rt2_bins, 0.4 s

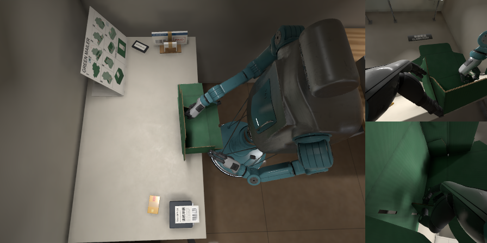R 454 -95 28, 55 -30 -78, 49 87 1, 0, tips 17 34 106, 22 48 106, 6 48 64. L 308 158 74, 64 -61 -46, -62 -6 -78, 94, tips 15 8 124, 21 -101 125, 4 -101 126. Base. Camera 520 364 1218, -3 -32 -95, -100 2 3

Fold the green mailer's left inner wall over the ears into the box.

0 128 129 126 128 128 128 255 125 127 129 128 128 128 128 128 128 128 120 128 128 128 128 8 128 128 128 128 129 128 128 128 128 128 128 128
